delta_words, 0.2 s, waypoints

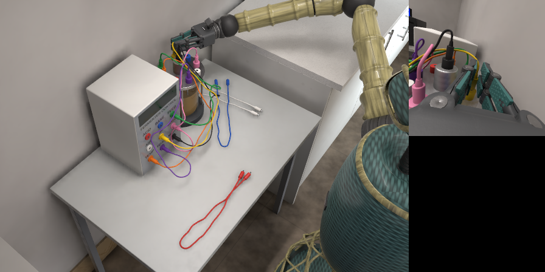R -82 1007 1291, -84 -1 -54, -54 -1 84, 12. Base. Camera 1283, 1 76 65, 100 -2 0

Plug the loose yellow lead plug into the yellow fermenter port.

R down 10 near 1 tipright 1 close 12 B500500500
